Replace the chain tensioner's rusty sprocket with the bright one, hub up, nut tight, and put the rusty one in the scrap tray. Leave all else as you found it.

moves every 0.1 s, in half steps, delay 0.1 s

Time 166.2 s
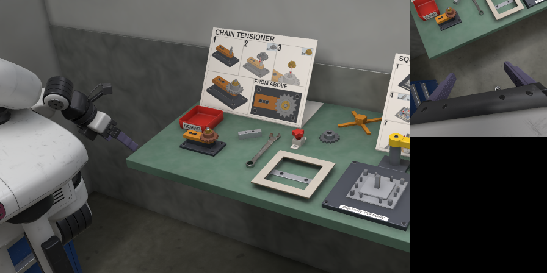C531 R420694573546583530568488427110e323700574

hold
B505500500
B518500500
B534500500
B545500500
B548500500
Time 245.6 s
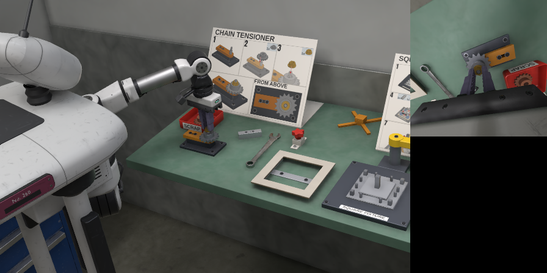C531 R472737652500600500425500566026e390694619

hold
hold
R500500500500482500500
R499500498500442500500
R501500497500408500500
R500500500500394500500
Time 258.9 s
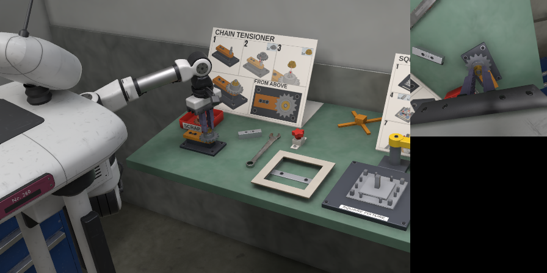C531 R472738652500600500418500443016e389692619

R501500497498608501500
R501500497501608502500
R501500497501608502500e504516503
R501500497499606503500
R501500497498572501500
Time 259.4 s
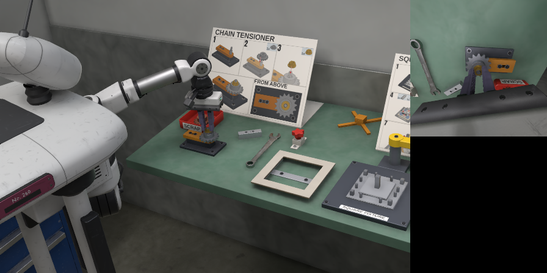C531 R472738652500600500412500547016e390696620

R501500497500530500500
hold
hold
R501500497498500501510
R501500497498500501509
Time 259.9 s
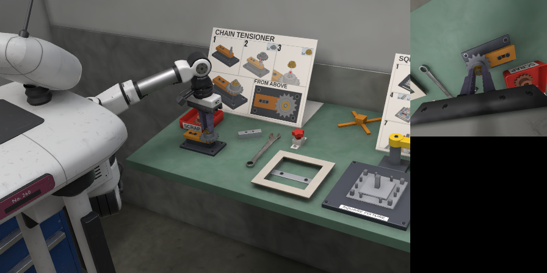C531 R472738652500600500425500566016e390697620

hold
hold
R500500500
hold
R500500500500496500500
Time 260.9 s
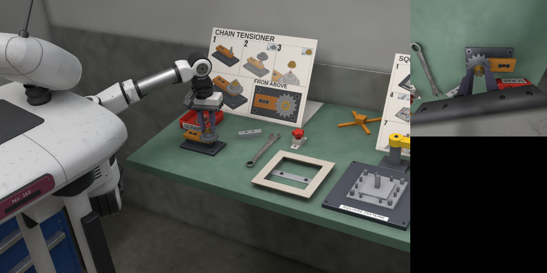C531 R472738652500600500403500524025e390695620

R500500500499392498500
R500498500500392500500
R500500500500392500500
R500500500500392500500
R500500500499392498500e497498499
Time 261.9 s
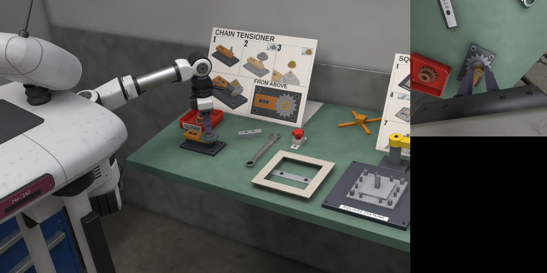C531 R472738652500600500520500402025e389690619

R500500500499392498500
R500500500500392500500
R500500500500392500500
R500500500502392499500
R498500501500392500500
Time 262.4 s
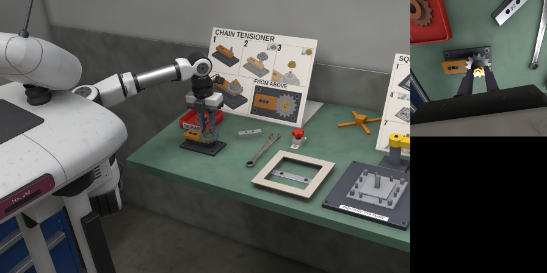C531 R473738652500600500597500475025e389684617

R500500500500392500500
R500500500500392500500e500486496
R500500500500392500500
R500500500500392500500
R500500500502392499500
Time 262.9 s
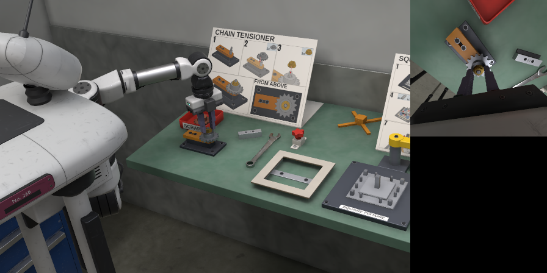C531 R473738652500600500573501568025e390679616

R500500500502394499500
R500500500500428500500
R500500500499470498500
hold
hold
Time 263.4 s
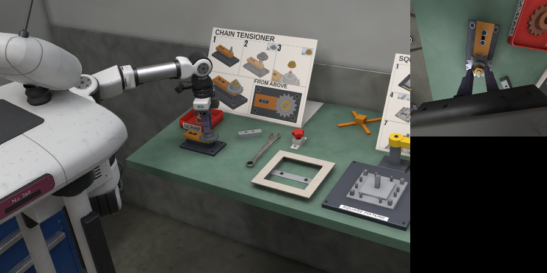C531 R473738652500600500519500598025e390676615

R500500500500502500475
hold
hold
hold
hold
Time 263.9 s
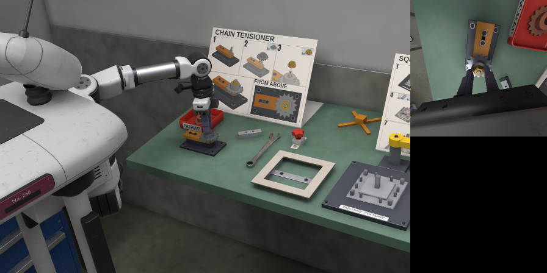C531 R472738652500600500520500598021e390676615

hold
R499500498500502500500
R501500497501536502500
R501500497499580503500
R501500497498604501500
R501500497500608500500
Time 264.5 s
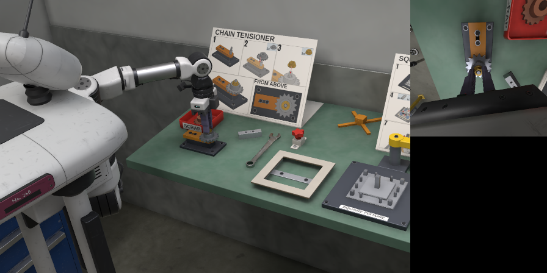C531 R472738652500600500554500584016e390679616

R501500497500610500500
R501500497498610501500e497530508
R501500497498610501500
R501498497498610501500
R501498497498610501500
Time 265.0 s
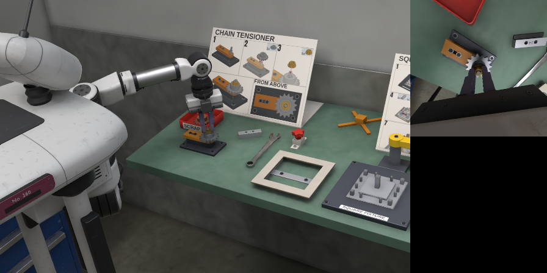C531 R472738652500600500600500509016e389684617

R501498497499610503500
R501498497501610502500
R501498497500610500500
R501498497498610501500
R501498497498610501500
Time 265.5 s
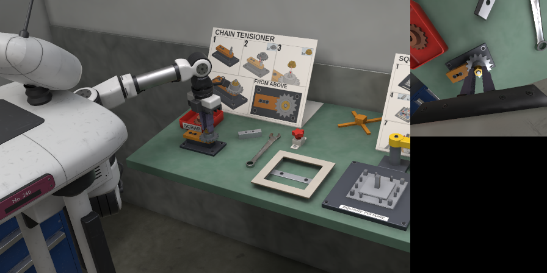C531 R472738652500600500553500415016e389689618

R501498497500610500500
R501498497500610500500
R501498497499610503500
R501498497501610502500
R501498497500610500500
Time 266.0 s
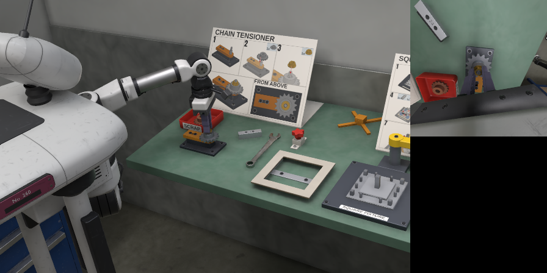C531 R472738652500600500456500410016e389692619

R501498497498610501500
R501498497499610503500
R501498497501610502500
R501498497498610501500
R501498497498610501500
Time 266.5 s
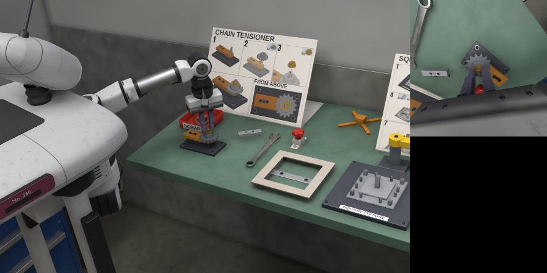C531 R472738652500600500401500489016e389695620

R501498497501610502500
R501498497501606502500
R501498497498574501500
R501498497498532501500
hold
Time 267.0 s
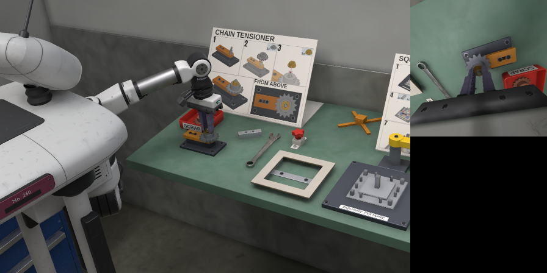C531 R472738652500600500424500566016e390696620

hold
R501498497500500500510
R501498497500500500509
hold
hold
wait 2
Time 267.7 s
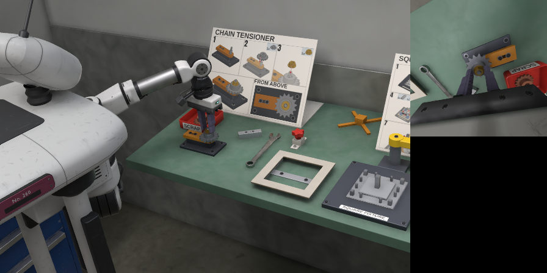C531 R472738652500600500425500566025e390696620

R501500502500484500500
R500500500500442500500
R500500500500408500500e500500500
R500500500500394500500
R500500500499392498500
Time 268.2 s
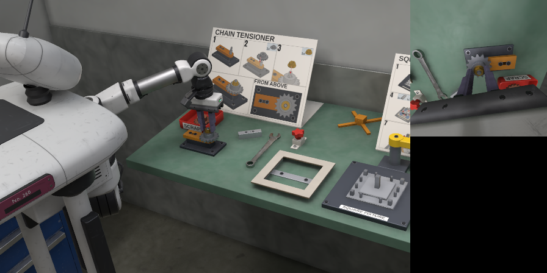C531 R472738652500600500403500525025e390696620

R500500500499392498500
R500500500500392500500
R500500500500392500500
R500500500500392500500
R500500500500390500500
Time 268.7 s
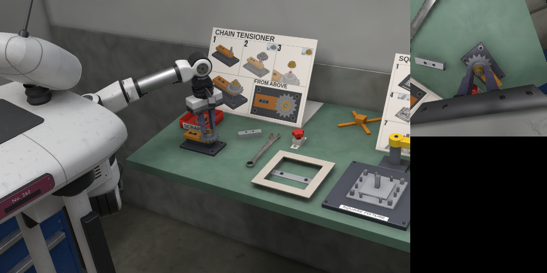C531 R472738652500600500421500439025e390693619

R500500500502392499500
R500500500501392497500
R500500500499392498500
R500500500500392500500e499494498
R500500500500392500500
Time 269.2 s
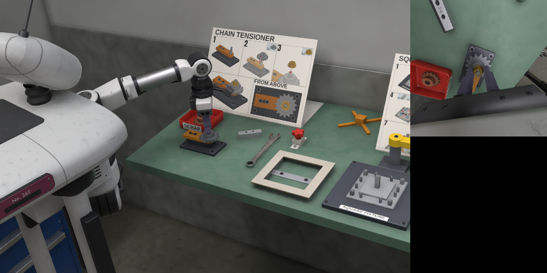C531 R472738652500600499520499402025e389690619

R500500500502392499500
R498498501502392499500
R500500500500392500500
R500500500499392498500
R500500500499392498500
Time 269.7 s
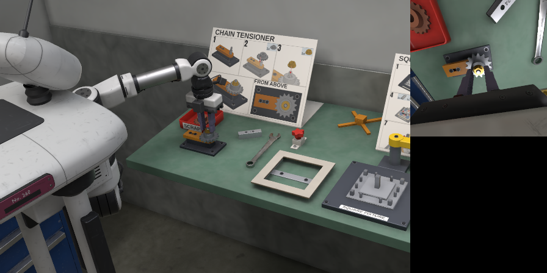C531 R473738652500600500593500464025e389686618

R498500501500390500500
R500500500500390500500
R500500500502392499500
R500500500502392499500
R500500500500392500500e503486496
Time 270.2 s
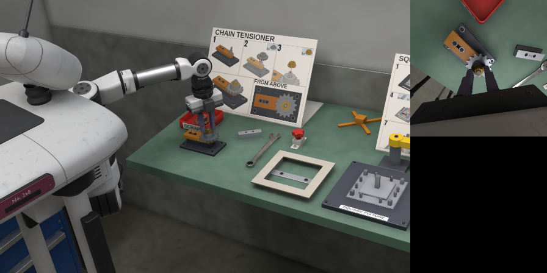C531 R473738652500600500586500552025e389681617

R500500500499392498500
R500500500499408498500
R500500500500450500500
hold
R500500500
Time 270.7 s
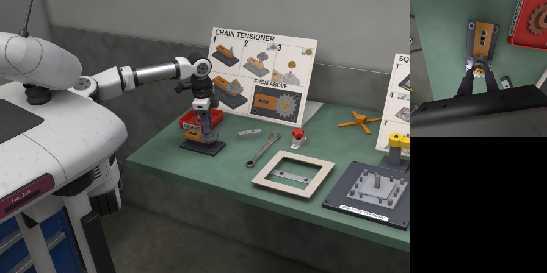C531 R473738652500600500520500598025e390677615

hold
R500500500500500500475
hold
R500500500
hold
hold
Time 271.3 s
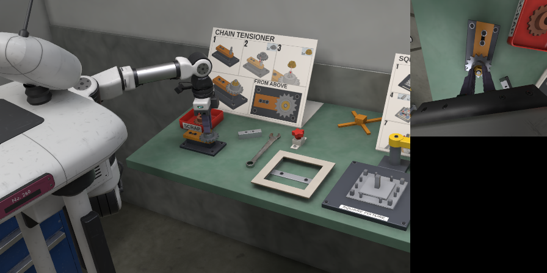C531 R473738652500600500520500598016e390677615

hold
R499500498500516500500
R499500498500558500500
R499500498498594501500
R499500498498608501500
R499500498500610500500
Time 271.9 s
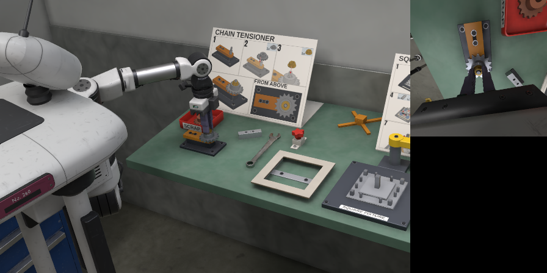C531 R473738652500600500563500578016e389680616

R499500498501608502500
R500500500501608502500
R500500500498608501500
R500500500498608501500
R502498499501608502500
